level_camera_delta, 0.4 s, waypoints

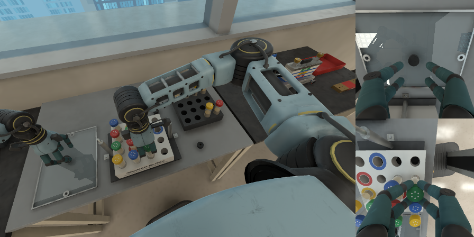R -107 466 219, 0 100 0, 34 0 -94, 6, tips 19 -9 130, 19 12 130, -19 13 130, -19 -11 131. L -453 541 223, 0 100 0, -32 0 95, 43, tips 19 29 131, 19 -30 131, -19 -30 131, -19 30 131. Base. Camera 609, 0 81 59, 100 0 0

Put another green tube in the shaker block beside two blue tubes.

R500523500500500500494t499511495i500482492m500482492r500519491 L500500500500500500501t500500500i500500500m500500500r500500500 B500500500
